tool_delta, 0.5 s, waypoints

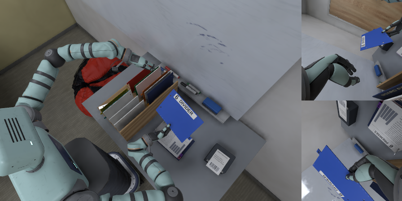R 27 845 288, 60 -66 45, 58 75 33, 0, tips 12 36 105, 17 45 105, 4 44 105. L -62 728 544, 51 85 12, -79 41 46, 15, tips 12 -26 105, 18 -52 105, 3 -53 105. Base. Camera 1872, -7 89 45, 100 8 0

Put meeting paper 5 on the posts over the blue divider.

R502560405436486512500t505532482i500481490m501488493 L476604601504507527499t500500500i500500500m500500500 B500500500
